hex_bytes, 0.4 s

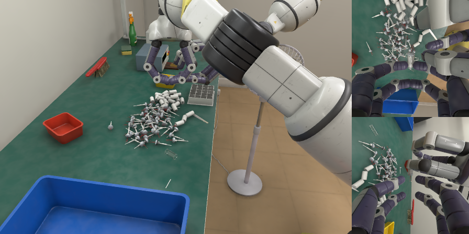R 30 451 1012, -91 33 -26, -35 -94 2, 31, tips 29 -28 234, 29 28 234, -29 28 235, -29 -28 234. L -20 460 904, -1 96 -26, 100 0 -5, 12, tips 29 18 211, 29 -19 211, -29 -9 210, -29 10 209. Camera 663, 0 56 83, 100 0 0

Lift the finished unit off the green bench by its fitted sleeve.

80D809836800800800D828008008008008008008008008008008008007FF7FC80080A7EF801FFF800800800800800800800800800800800800
